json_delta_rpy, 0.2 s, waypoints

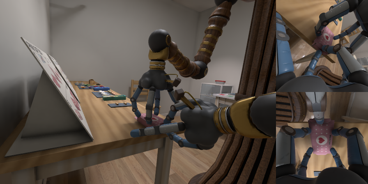R 580 -94 43, 0 0 -100, 78 -62 0, 98, tips 0 -61 178, 55 3 178, 3 56 178, -57 -7 178. L 565 -7 33, 13 -89 -44, 6 -43 90, 9, tips 0 13 178, 143 0 160, 0 -15 180, -146 0 158. Camera 841 352 211, -39 -91 -15, -92 38 7

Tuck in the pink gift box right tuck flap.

{"right": {"position": {"x": -0.8, "y": 0.8, "z": -4.4}, "rotation": {"roll": 0.1, "pitch": 0.1, "yaw": 0.2}, "grip": 0.43, "thumb": {"thumb_x": 0.0, "thumb_y": 11.0, "thumb_z": -2.0}, "index": {"index_x": -23.1, "index_y": -2.5, "index_z": -6.4}, "middle": {"middle_x": -3.4, "middle_y": -22.5, "middle_z": -6.1}, "ring": {"ring_x": 21.9, "ring_y": 6.2, "ring_z": -5.8}}, "left": {"position": {"x": 0.4, "y": -7.2, "z": -2.5}, "rotation": {"roll": 7.3, "pitch": 0.8, "yaw": -0.4}, "thumb": {"thumb_x": 0.0, "thumb_y": 0.5, "thumb_z": 0.7}, "index": {"index_x": 2.5, "index_y": 0.0, "index_z": -2.4}, "middle": {"middle_x": 0.0, "middle_y": 1.5, "middle_z": -0.3}, "ring": {"ring_x": -0.6, "ring_y": 0.0, "ring_z": 0.0}}}
